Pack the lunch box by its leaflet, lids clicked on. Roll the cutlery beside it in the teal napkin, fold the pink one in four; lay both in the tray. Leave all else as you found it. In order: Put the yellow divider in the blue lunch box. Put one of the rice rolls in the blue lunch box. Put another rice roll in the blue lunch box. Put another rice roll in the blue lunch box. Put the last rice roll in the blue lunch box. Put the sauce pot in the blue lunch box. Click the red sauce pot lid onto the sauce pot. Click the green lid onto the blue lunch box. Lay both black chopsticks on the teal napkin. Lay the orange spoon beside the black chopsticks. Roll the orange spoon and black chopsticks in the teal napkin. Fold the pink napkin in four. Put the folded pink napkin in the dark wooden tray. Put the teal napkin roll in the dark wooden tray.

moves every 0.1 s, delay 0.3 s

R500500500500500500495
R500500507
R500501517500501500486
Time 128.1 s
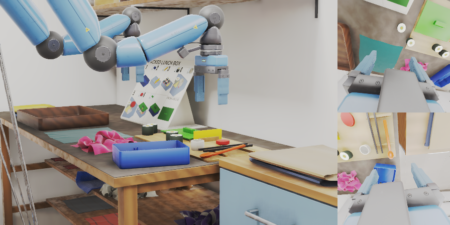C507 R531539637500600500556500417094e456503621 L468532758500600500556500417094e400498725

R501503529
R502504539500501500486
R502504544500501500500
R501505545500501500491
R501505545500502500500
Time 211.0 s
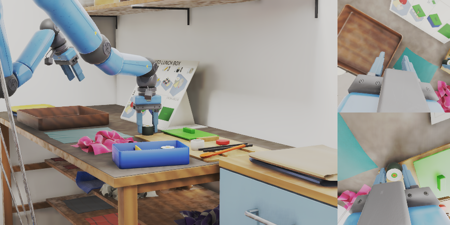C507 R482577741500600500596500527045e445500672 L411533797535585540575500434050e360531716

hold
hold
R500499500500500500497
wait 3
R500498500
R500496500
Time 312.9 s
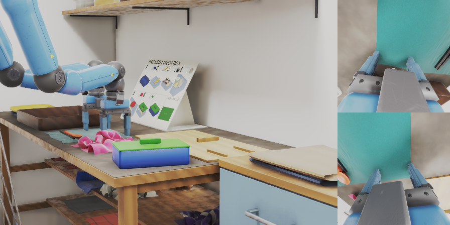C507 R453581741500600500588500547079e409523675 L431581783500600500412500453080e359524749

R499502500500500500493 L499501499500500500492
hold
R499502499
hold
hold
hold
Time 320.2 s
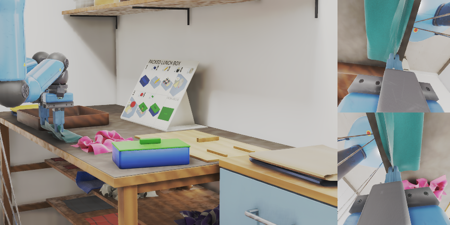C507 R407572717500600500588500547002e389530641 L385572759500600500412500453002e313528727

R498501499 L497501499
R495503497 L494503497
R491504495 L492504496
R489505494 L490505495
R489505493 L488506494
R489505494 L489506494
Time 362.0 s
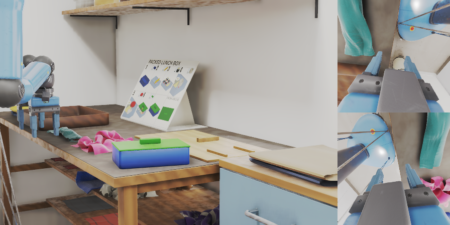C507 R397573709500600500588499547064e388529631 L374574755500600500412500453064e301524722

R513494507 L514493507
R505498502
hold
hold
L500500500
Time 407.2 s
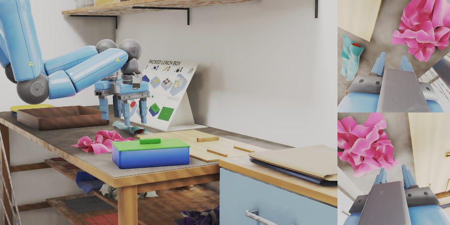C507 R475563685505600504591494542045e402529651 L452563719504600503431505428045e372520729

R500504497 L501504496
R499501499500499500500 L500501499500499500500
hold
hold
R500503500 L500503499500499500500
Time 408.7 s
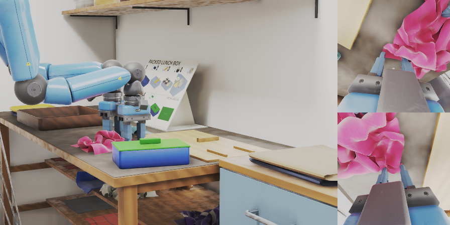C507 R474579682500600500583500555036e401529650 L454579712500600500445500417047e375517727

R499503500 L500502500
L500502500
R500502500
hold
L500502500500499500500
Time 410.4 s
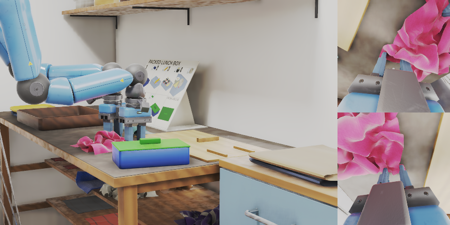C507 R474581682497600498583503555031e403529651 L454581712500600500445500416040e376517727

R497503498 L498502498
R497503498500500500495 L498502498500500500496
R496503498 L498502497
R496503498499500501495 L498502497500500500495
R497503498 L497502497
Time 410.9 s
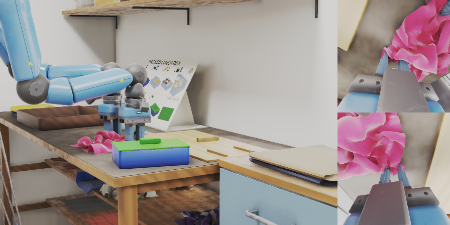C507 R473581682498600499583503555021e402529651 L453581711500600500445500416027e375517726

R497503498499500501495 L497502497500500500495
R497503497 L497502497
R497503497499499501495 L498502497500500501496
R497503497 L498502497
R497503498500500500497 L498502497500500500496
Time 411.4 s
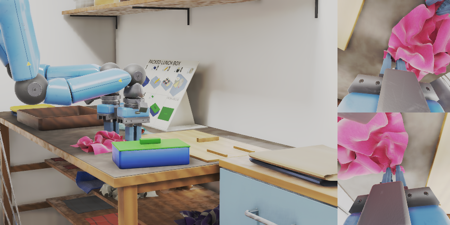C507 R472581681497600498583503555014e401529650 L453581710501600500445500416017e374518726

R496503498 L497502497
R496503497499500501500 L497502497500500500497
R497503497 L497502497
R497503497499500501495 L498502497
R497503497499500501495 L498502497
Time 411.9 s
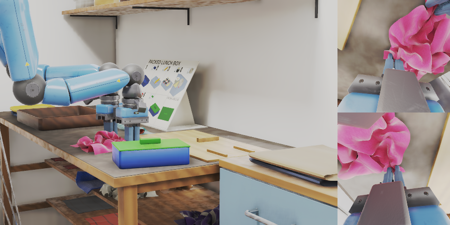C507 R471581681498600499583503555009e400529650 L452581709500600500445500416004e374518726

R497503498 L497502497
hold
hold
hold
R498501499 L499500499
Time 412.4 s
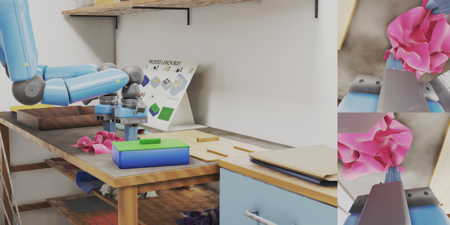C507 R471581680497600498583504555002e400529649 L451581708500600500445500416003e373518725

R498495499e499493499 L499494499e500492500
R499487499e499484500 L500485500e501483500
R500478500e500479500 L500478500e501478500
R500473500e500479500 L499474500e500479500
R500474500e500479500 L499474500e500479500
R500478500e500479500 L499478500e501479500
R500480500e500479500 L500480500e501479500
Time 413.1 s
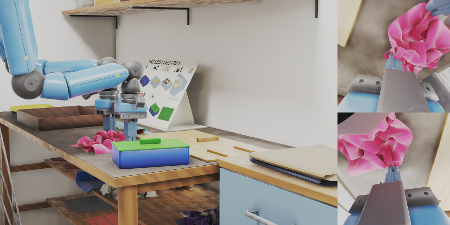C507 R470575680496600498583504555002e399523649 L451575708500600500445500416003e373513725

R501480500e500480500 L500481500e501479500
R500480500e500480500 L500480500e501479500
R500481500e499480500 L500481500e501479500
R500486500e499480499 L500486500e501479499
R500494500e499488499 L500493500e501487500
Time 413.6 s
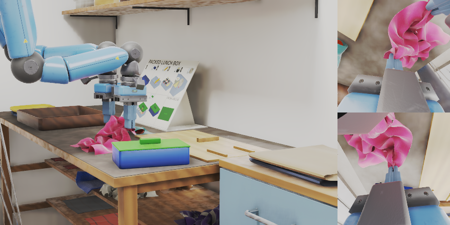C507 R470561680496600498583504555002e399509649 L451561708500600500445500416003e373499725

hold
L500500500
hold
hold
R499493501501500498500 L497493503501502499500
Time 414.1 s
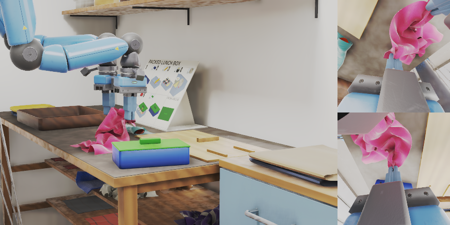C507 R470557680496600498583504555002e399504649 L451556708500600500445500416003e373493725

R498486502502500497500 L495487507502504498500
R497480503503500496500 L493481511503506497500
R497476503504500495500 L491476514504507496500
R497475504504500494500 L491474515504507496500
R497475505504500494500 L491475515504507496500
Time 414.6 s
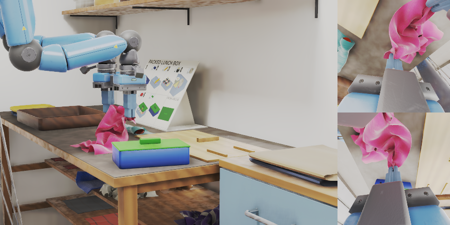C507 R470554680499600499583502555002e398504649 L450554709502600501443502418003e371494726

R496476505504500495500 L490476515504507496500
R496476506504500495500 L490476516504507496500
R494477508504500494500 L489478516504506496500
R492478510504500494500 L488479517505505495500
R491479512504500494500 L486479518505505495500
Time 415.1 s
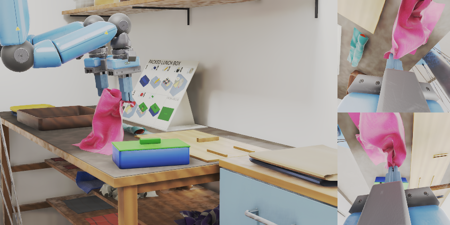C507 R468540682509599507583489555002e393505647 L445540717510599507433513427003e362499728

R490480512504500494500 L485480519505504495500
R489482513504500494500 L485482520506503495500
R488482515504500494500 L485483520506503495500
R488483515505500494500 L485483520505504495500
R488483515505500494500 L485483520505504495500
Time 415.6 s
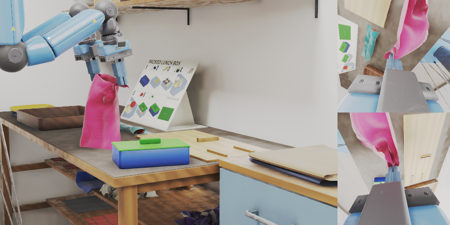C507 R464528688521597514581475554002e388505644 L438528727521597514428525436003e353502731

R487483515504500494500 L484482519506503494500
R487482515504500494500 L484482519506503494500
R488482515504500494500 L485483520505503495500
R488483514504500494500 L485483519505503495500
R491487512504499495500 L488487515505503496500
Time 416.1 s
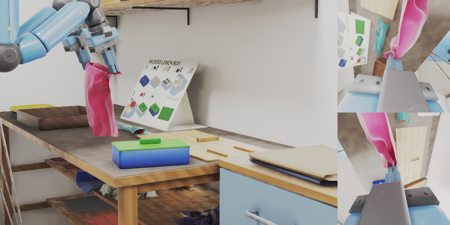C507 R457519696532592521577461551002e384504641 L430518738532592522427539444003e342504734

R494491508503499497500 L492491510503502497500
R497495503 L496495505
L499498501501500500500
hold
hold
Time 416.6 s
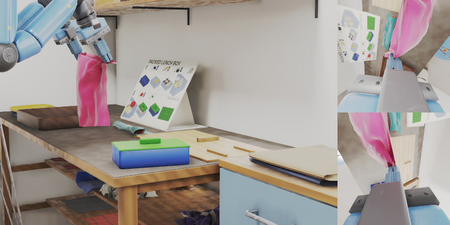C507 R452511703541587528572451548002e383504638 L423511747541587527428550451002e332505735

hold
L500500500
hold
hold
R500500500
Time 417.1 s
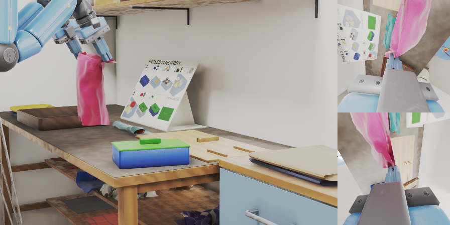C507 R452510703541587528572450548002e383504638 L422510747541587528428550452002e332505735

hold
hold
hold
hold
hold
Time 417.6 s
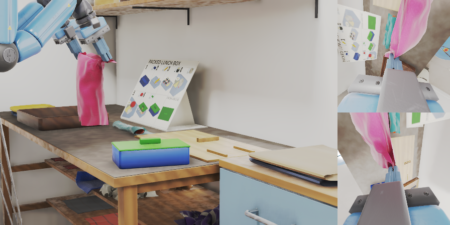C507 R452510704541587528572450548002e383504638 L422510747541587528428550452002e332505735

hold
hold
hold
hold
hold
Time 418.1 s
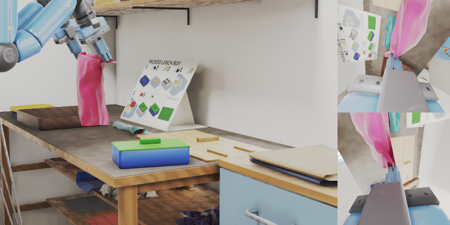C507 R452510704541587528572450548002e383504638 L422510747541587528428550452002e332505735

hold
hold
hold
hold
hold
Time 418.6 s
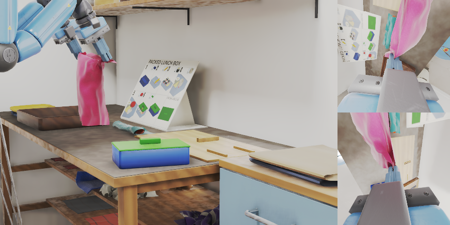C507 R452510703541587528572450548002e383504638 L422510747541587528428550452002e332505735

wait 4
R500499500 L500499500
R500494500e500494499 L500494500e500494500
R500485500e500485499 L500485500e500485500
R500479500e500479500 L500479500e500479500
R500477500e500479500 L499477500e501479500
R500478500e500480500 L499478500e501480500
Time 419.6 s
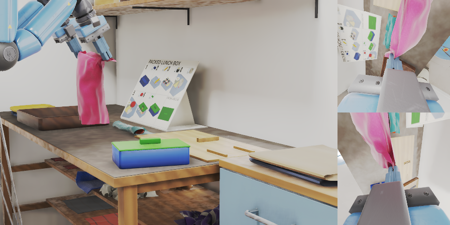C507 R452508704541587528572450548002e383503638 L422508747541587528428550452002e333504735

R500483500e498480498 L500483500e498481500
R500491500e498488497 L500491500e498488500
L500498500
hold
R500499500500500499500
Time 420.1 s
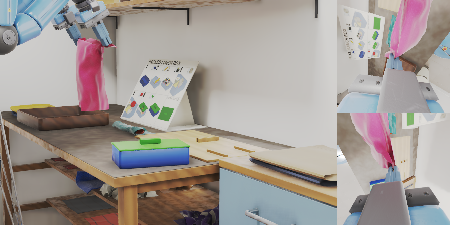C507 R452497704541587528572450548002e383492638 L422497747541587528428550452002e333492735

hold
hold
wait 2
R500500500
L499500500
R495502501500501501500 L496502501
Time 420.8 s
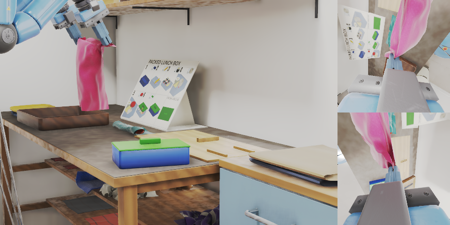C507 R451497704542587528572450548002e383491638 L422497747541587528428550452002e332492735

R490504502499501501500 L491504503499501501500
R484507502499502502500 L485506506498502502500
R479509502499502502500 L481508508498502503500
R477510503498502502500 L479508508499502503500
R477510503498502503500 L479508508499502502500
R478510503499502503500 L480509508499502502495
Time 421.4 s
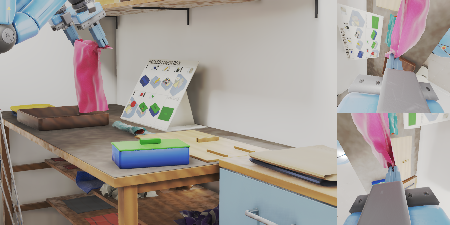C507 R448499704540588526574452547002e382491636 L419499749540588526426548452002e328492735

R478510504499502503500 L480509508499502503500
R478511504498502503500 L480509507498502503500
R478511503498502503500 L480509508498502503500
R478510503499503503500 L480509508499502503500
R479510502499503502500 L480509507499502503500
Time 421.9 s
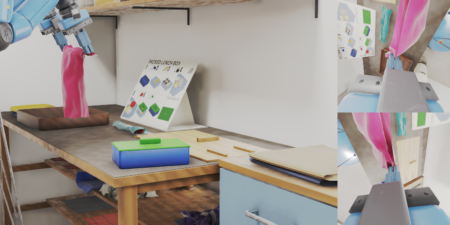C507 R434506706537590522578457546002e383490629 L406505754537590522422543454002e314490733

R478511502498502503500 L479510506499502503500
R478512502498501504500 L479510505498502503500
R479511501498500504500 L479510505498501504500
R479512500497500505500 L478511505498500504500
R480513500497500505500 L478512504498500505500
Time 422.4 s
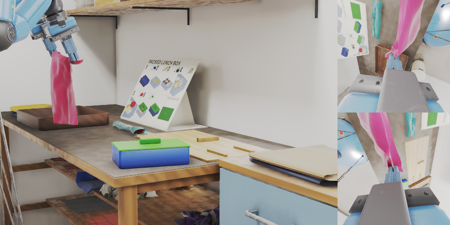C507 R422512708533593517582463543002e385490627 L395510757532593518418537456002e305488728

R480512500498500505500 L478512504498500505500
R479512500497500505500 L478511504498500505500
R480512500497500505500 L478511503497500505500
R484510499498500504500 L482509502498500504500
R489507499498500503500 L487506502
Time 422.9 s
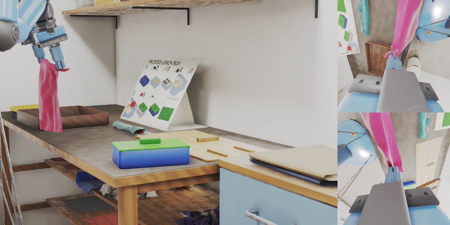C507 R411518709526596514585471544002e387490626 L384516760525596514415529456002e300485722

R494504499 L494503502500500501500
L498501501
hold
hold
hold
